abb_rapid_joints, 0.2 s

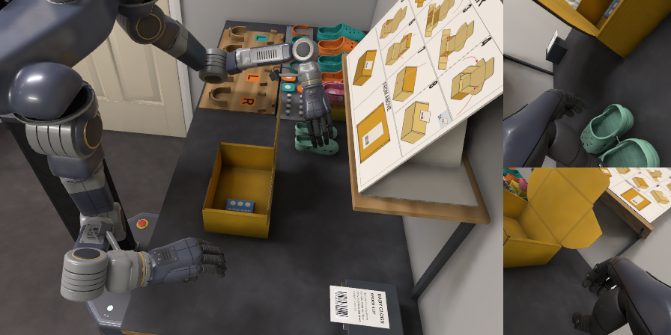R joints 91 4 -25 121 72 -107 -64, 339 -321 904, 42 17 -89, 74 50 45, 41, tips 15 19 124, 21 75 125, 4 75 126, -12 75 122, -27 77 109. L joints 41 47 -46 75 68 -83 -82, 566 200 841, 31 0 -95, -7 100 -2, 90, tips 15 6 124, 21 -99 126, 4 -99 126, -13 -99 121, -28 -100 105. Torso joints 531. Base. Camera 467 -688 1618, -7 68 -73, 99 12 2
T_ROB_R: MoveAbsJ [90.7,4.1,-25.1,121.1,71.8,-107.2,-64.3], vmax, fine, tool0;
T_ROB_R: g_MoveTo 40.8;
T_ROB_R: Set_thumb [15.2,18.8,124.0];
T_ROB_R: Set_index [21.0,74.6,125.5];
T_ROB_R: Set_middle [4.0,74.6,125.5];
T_ROB_R: Set_ring [-12.3,75.2,121.8];
T_ROB_R: Set_little [-27.3,77.2,109.1];
T_ROB_L: MoveAbsJ [40.5,46.5,-46.4,74.8,67.8,-83.4,-81.5], vmax, fine, tool0;
T_ROB_L: g_MoveTo 90.0;
T_ROB_L: Set_thumb [14.9,5.7,124.5];
T_ROB_L: Set_index [21.4,-99.5,125.7];
T_ROB_L: Set_middle [4.3,-99.2,125.5];
T_ROB_L: Set_ring [-12.8,-99.4,121.3];
T_ROB_L: Set_little [-28.2,-99.7,104.7];
Set_torso [531.3];
Set_base [0.0,0.0,0.0];

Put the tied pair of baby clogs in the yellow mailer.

T_ROB_R: MoveAbsJ [90.6,4.2,-25.2,121.1,71.7,-107.1,-64.3], vmax, fine, tool0;
T_ROB_R: Set_thumb [15.3,18.7,124.0];
T_ROB_R: Set_index [21.0,74.7,125.5];
T_ROB_R: Set_middle [4.0,74.3,126.0];
T_ROB_R: Set_ring [-12.3,75.0,121.8];
T_ROB_R: Set_little [-27.3,77.0,109.1];
T_ROB_L: MoveAbsJ [40.7,44.7,-46.7,73.7,66.7,-81.7,-83.0], vmax, fine, tool0;
T_ROB_L: g_MoveTo 82.8;
T_ROB_L: Set_thumb [14.8,1.2,124.5];
T_ROB_L: Set_index [21.4,-96.0,125.7];
T_ROB_L: Set_middle [4.3,-95.2,125.5];
T_ROB_L: Set_ring [-12.8,-93.9,121.3];
T_ROB_L: Set_little [-28.2,-100.7,104.7];
Set_base [-0.1,0.0,0.0];
